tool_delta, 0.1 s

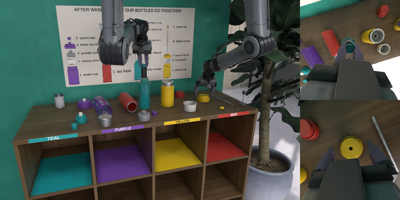R 335 400 1345, -3 88 47, 100 0 5, 93. L -34 196 1219, 7 91 41, 98 0 -17, 24. Base. Camera 1354, 0 32 95, 100 0 0

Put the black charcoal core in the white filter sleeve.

R492500515500500500500 L489500527500500500476 B500500500
